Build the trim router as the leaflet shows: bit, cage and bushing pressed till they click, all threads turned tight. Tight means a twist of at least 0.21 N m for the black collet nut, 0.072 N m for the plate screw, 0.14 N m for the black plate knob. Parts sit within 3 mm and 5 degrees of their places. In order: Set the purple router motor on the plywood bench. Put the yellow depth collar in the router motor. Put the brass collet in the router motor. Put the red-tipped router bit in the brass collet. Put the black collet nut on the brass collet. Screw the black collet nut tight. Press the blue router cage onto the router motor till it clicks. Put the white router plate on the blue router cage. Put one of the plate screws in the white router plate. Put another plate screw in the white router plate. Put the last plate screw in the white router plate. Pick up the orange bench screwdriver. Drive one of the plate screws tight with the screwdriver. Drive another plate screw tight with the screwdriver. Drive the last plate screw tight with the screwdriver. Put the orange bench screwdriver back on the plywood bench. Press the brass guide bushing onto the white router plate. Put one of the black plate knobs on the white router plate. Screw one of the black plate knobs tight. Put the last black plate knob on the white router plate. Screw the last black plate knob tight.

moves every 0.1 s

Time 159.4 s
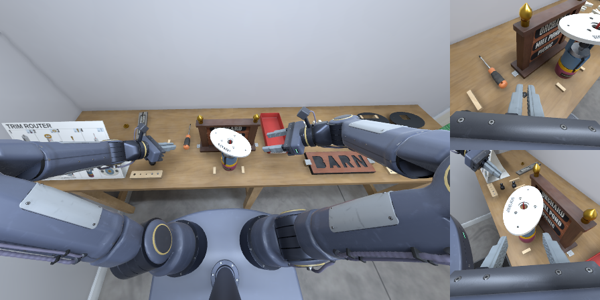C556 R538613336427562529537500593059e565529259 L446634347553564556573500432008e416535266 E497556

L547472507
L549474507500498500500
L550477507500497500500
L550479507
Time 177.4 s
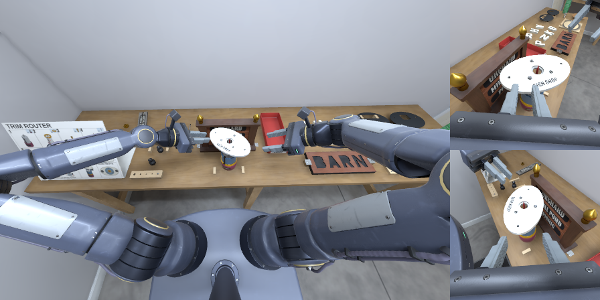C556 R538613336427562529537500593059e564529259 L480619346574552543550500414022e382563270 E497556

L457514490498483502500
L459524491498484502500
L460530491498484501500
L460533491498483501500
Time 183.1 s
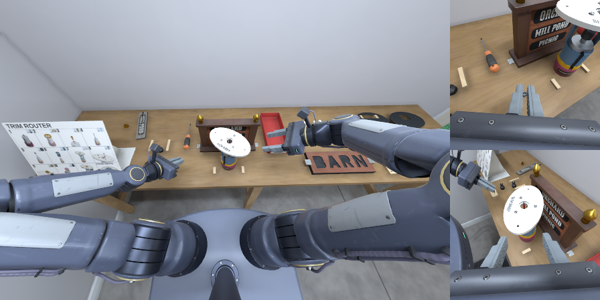C556 R538613336427562529537500593059e564529259 L454643334540565564585500447007e394548256 E497556

L548466499501516499500
L547467500501516499500
L548466500500516499500
L548468500500515499500
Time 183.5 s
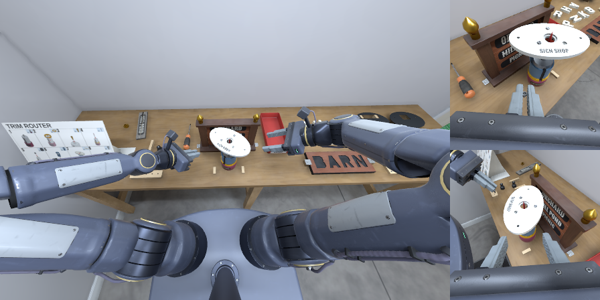C556 R538613336427562529537500593059e564529259 L474629334554565553570500429007e401542257 E497556

L549470501500516499500e508497519
L544478504501515500500e504502529
L541485507500513500500
L539491509500512499500
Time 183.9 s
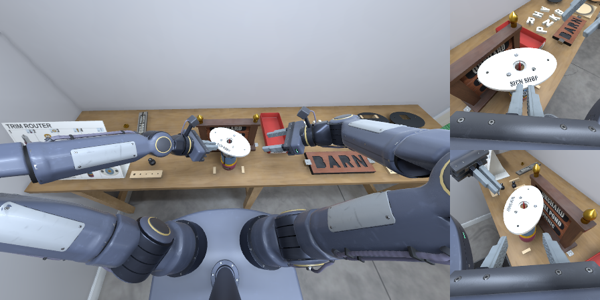C556 R538613336427562529537500593059e564529259 L493619336564565541554500416007e405542268 E497556

L542497512500513499500
L542503514501512500500
L531512510501509500500
L516516504501505500500
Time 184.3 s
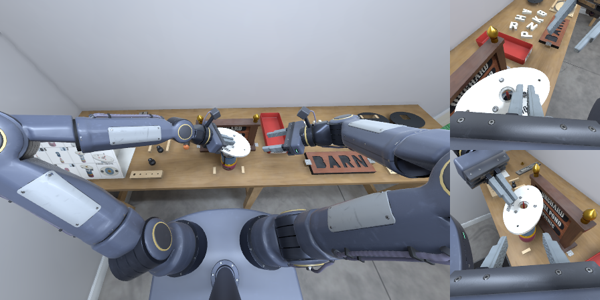C556 R538613336427562529537500593059e564529259 L509621341570565529539500408007e409545287 E497556

L505510500
L501503499500500500500
hold
hold
hold
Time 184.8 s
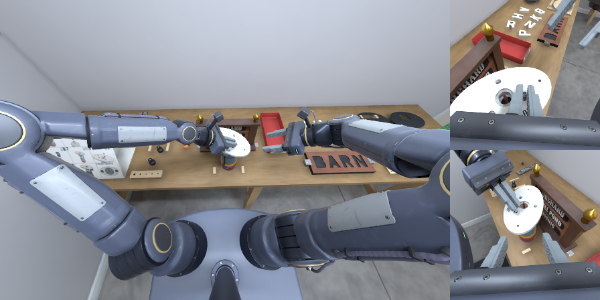C556 R538613336427562529537500593059e564529259 L510624342571565529538500407007e410547290 E497556

hold
L499499499
L498499499
hold
hold
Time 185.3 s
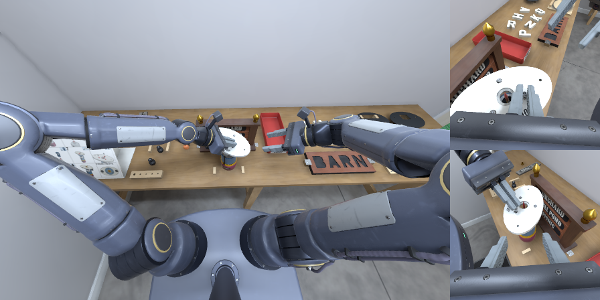C556 R538613336427562529537500593059e564529259 L510624342571565529538500407007e410547290 E497556

L500500498501500499500
L500503498503500492500
L499505497505500486500
L498504498504500488500
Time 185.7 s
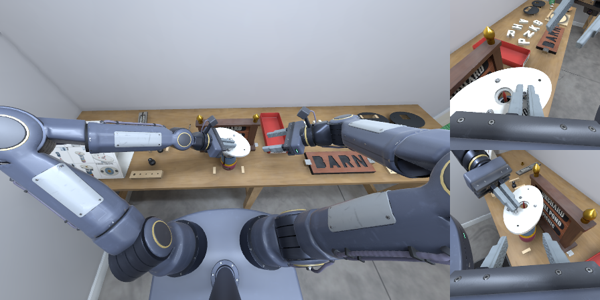C556 R538613336427562529537500593059e564529259 L509625341578554531538499407007e404553293 E497556

L499502499
L501503498
L501503498
hold
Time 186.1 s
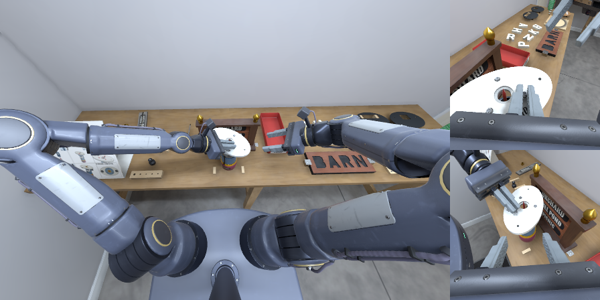C556 R538613336427562529537500593059e564529259 L509626341579552532538499407007e401557295 E497556

L500501499
hold
hold
L500500499
L500501499
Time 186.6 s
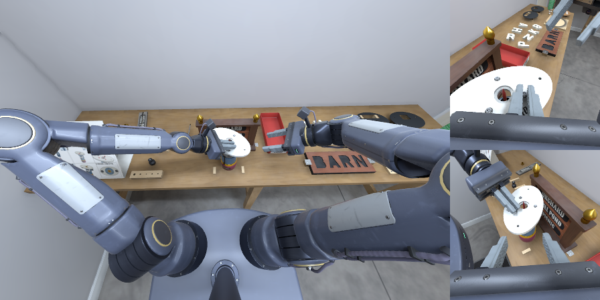C556 R538613336427562529537500593059e564529259 L510627341579552532538499407007e401557295 E497556

L500501499
hold
hold
hold
L500501499500500500510
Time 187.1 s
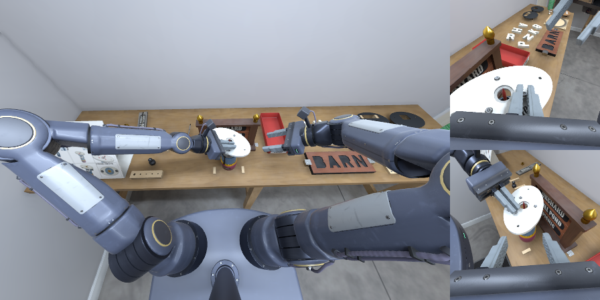C556 R538613336427562529537500593059e564529259 L510627341579552532537499407006e401557296 E497556

hold
hold
hold
L499500499
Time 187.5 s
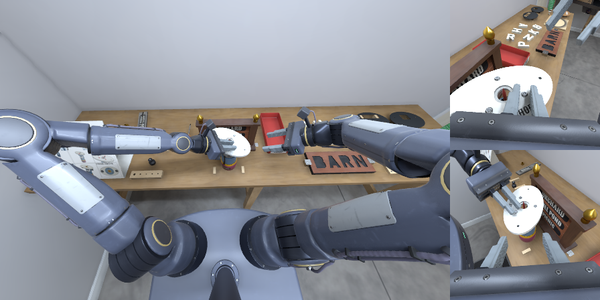C556 R538613336427562529537500593059e564529259 L510627341579552532538500407016e401557296 E497556

L494497496
L489493494
L486490493
L487490494
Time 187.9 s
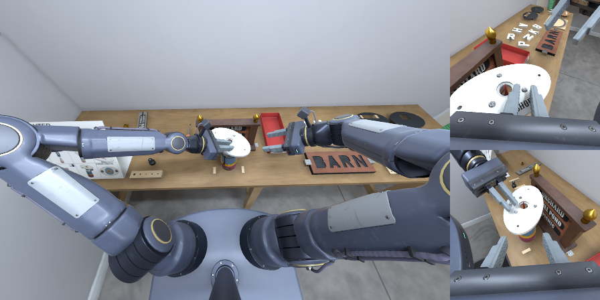C556 R538613336427562529537500593059e564529259 L506625340579552532538499407016e397557291 E497556

L492494496
hold
hold
hold
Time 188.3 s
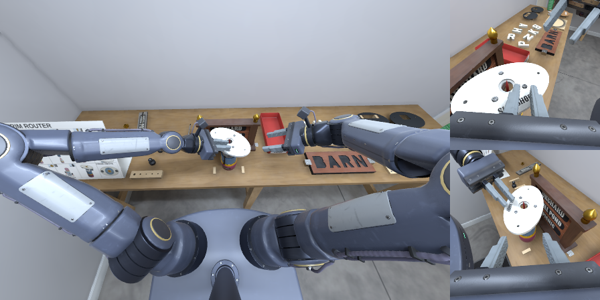C556 R538613336427562529537500593059e564529259 L504623339579552532537499407016e395557288 E497556

hold
hold
L490494503
L480489508e481512487
L470487511500502501500e475518484
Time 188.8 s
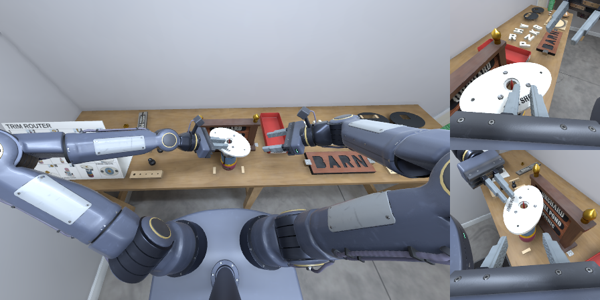C556 R538613336427562529537500593059e564529259 L500621341579552532538499407016e391559285 E497556

L467488513500505503530e476520486
L464494516501511507500e479525496
L464502516501518510534
L464507516501522512500
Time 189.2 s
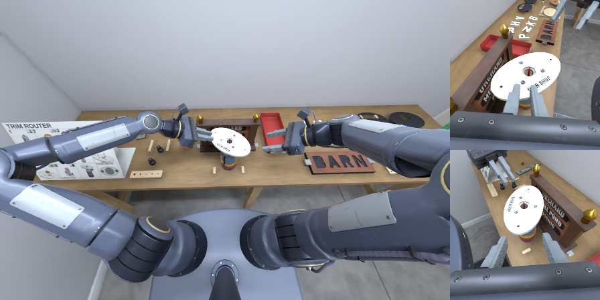C556 R538613336427562529537500593059e564529259 L485619347578559520523503403022e382570284 E497556

L465509515501523513500
L465510514501524514500
L465510514501524514500e509514528
L464511516502525514500
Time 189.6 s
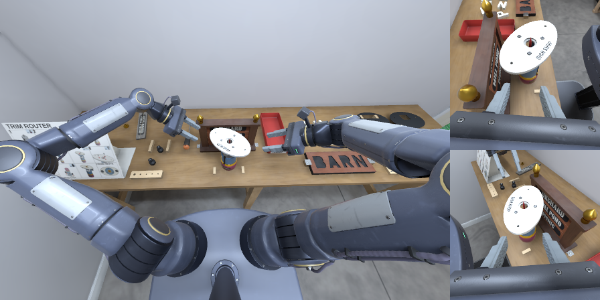C556 R538613336427562529537500593059e564529259 L469623354569573496488505401050e384577293 E497556

L466511517503524514500
L469513518504524513500
L472515519505524513500
L477518521506524512500e522511530
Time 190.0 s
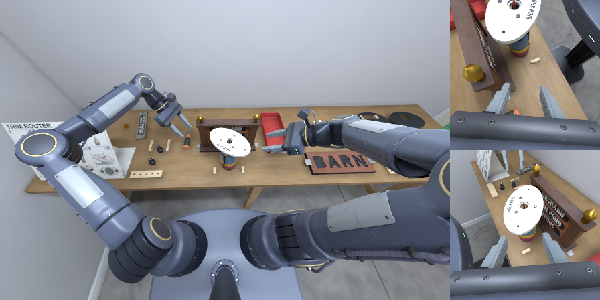C556 R538613336427562529537500593059e564529259 L455629362549584479454505412050e390581305 E497556

L480520523507524512500e522513528
L484523525509525511500
L488525527511525509500
L492528528512525508500
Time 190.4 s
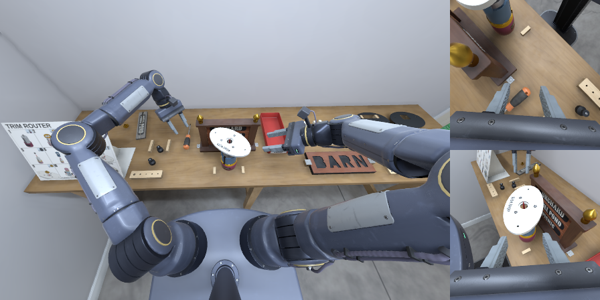C556 R538613336427562529537500593059e564529259 L448638372529593475425506434050e399586315 E497556

L494529529512524508500
L496529530513524508500
L496529530513524507500e516514515
L496529530513524507500e514515513
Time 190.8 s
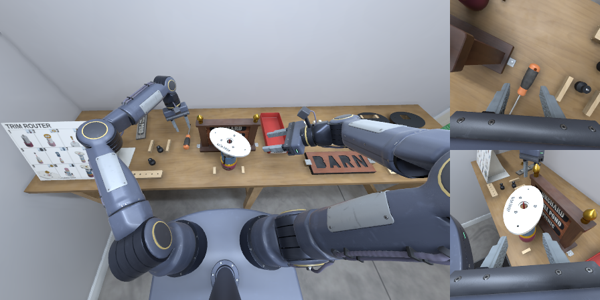C556 R538613336427562529537500593059e563529259 L445651385511598485407505465050e406591322 E497556

L497529529513524506500e512516512
L497533523511521506500
L498534514509516505500
L499531503506510503500
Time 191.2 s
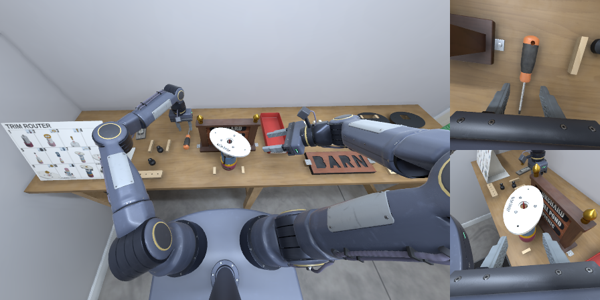C556 R538613335427562529537500593059e564529259 L444665394501600498400500495050e409597325 E497556

L500525494
L500514493
L500504496
hold
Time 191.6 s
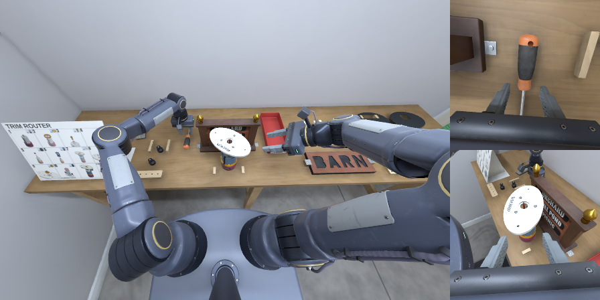C556 R538613335427562529537500593059e564529259 L444672393500600500400500498050e407599325 E497556

hold
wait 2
L500508500
L500517500e501514503
L501521500
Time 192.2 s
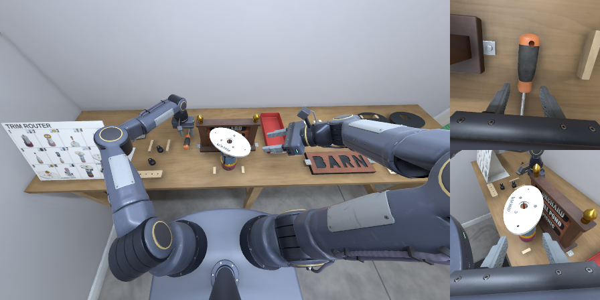C556 R538613336427562529537500593059e564529259 L444675393500600500400500498050e408602325 E497556

L501518500
L500511500
hold
L500500499
